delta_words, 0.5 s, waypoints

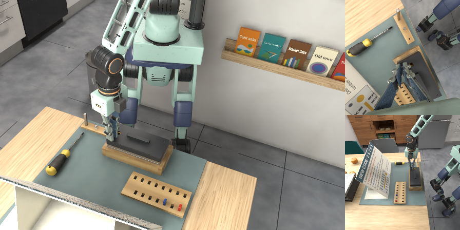R -128 762 713, 0 100 0, 57 0 82, 7. Base. Camera 864, 6 68 73, 100 -9 0

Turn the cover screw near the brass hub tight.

R right 0 cw 50 close 7
